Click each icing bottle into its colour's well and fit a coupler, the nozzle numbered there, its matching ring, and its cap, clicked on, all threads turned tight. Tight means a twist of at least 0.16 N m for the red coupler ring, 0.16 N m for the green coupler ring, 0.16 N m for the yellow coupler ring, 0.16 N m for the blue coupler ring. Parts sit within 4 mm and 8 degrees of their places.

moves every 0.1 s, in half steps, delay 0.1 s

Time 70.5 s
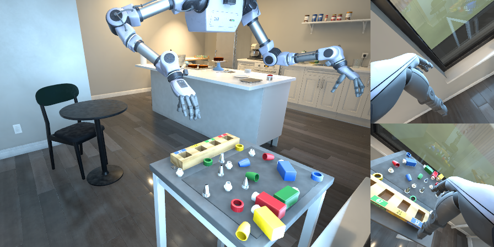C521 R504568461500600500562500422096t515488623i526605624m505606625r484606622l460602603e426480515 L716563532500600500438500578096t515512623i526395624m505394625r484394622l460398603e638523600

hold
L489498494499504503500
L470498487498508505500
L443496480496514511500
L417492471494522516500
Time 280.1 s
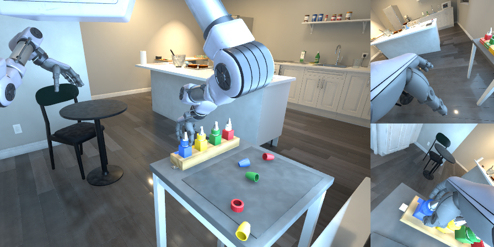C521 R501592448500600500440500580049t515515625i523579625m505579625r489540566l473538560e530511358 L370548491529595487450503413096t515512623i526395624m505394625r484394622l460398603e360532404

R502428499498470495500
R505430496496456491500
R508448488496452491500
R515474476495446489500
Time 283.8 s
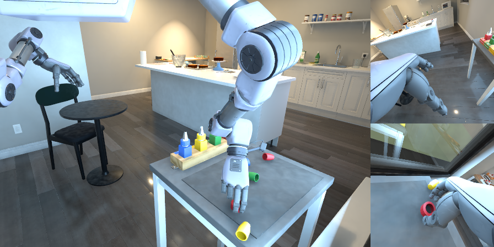C521 R542615382500600500480500402049t515515625i523579625m505579625r489540566l473538560e538505358 L370548491529595487450503413096t515512623i526395624m505394625r484394622l460398603e360532404

R500506500
hold
hold
Rt500501500i500498500m500498500
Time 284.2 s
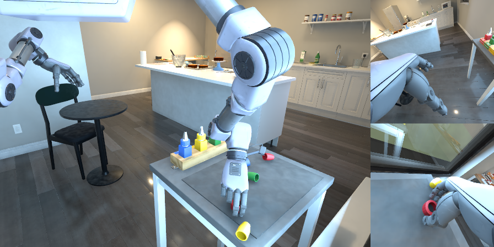C521 R542617382500600500480500402049t515515625i523579625m505579625r489540566l473538560e538506359 L370548491529595487450503413096t515512623i526395624m505394625r484394622l460398603e360532404

Rt500505500i500495500m500495500
Rm500495500
Rt500505500i500495500m500495500
Rt500504500i500495500m500495500
Rt500504500i500495500m500495500
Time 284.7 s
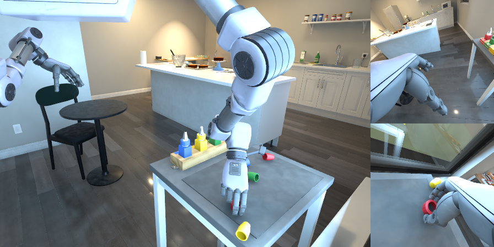C521 R542617382500600500480500402038t515520625i523573625m505573625r489540566l473538560e538506359 L370548491529595487450503413096t515512623i526395624m505394625r484394622l460398603e360532404

Rt500505500i500495500m500495500
Rt500500499i500495500m500499500
Rt500506499i500498500m500498499
Rt501514497i500496499m500494498r500501498l500500498
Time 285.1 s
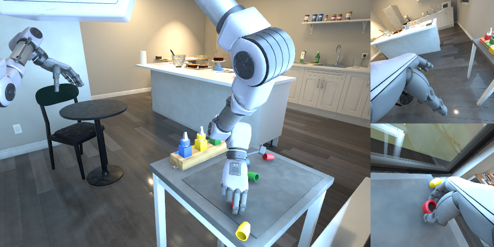C521 R542617382500600500480500402034t515520624i522569626m505570626r489540566l473538560e538506358 L370548491529595487450503413096t515512623i526395624m505394625r484394622l460398603e360532404

Rt502522495i499493498m500491497r500500497
Ri499491497m500490496l500500497
R500498500t502521495i499489497m500489496r500500497
R500484500r500500497l500500498
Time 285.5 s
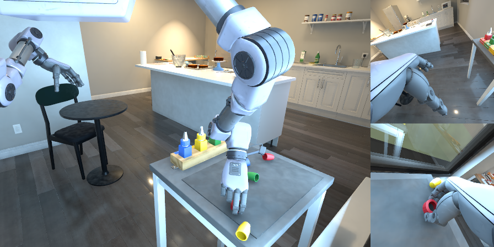C521 R542617382500600500480500402031t515523624i522569625m505570625r489540562l473538557e538506358 L370548491529595487450503413096t515512623i526395624m505394625r484394622l460398603e360532404

R502466504i499490498l500500498
R505458520500506500500r500500497l500500498
R505458541498514501500
R508460571498522501500r500501497l500501498
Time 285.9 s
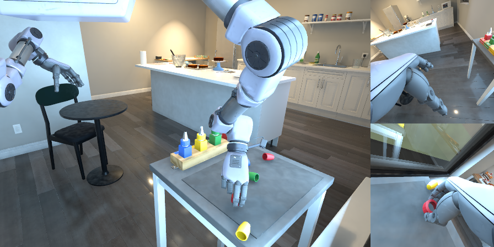C521 R543609386500600500475500403031t515523624i522569625m505570625r489540559l473538555e545500360 L370548491529595487450503413096t515512623i526395624m505394625r484394622l460398603e360532404

R510460590500528500500
R512464600500534500500
R513466602501538502500r500501499l500501498
R511468603501540502500
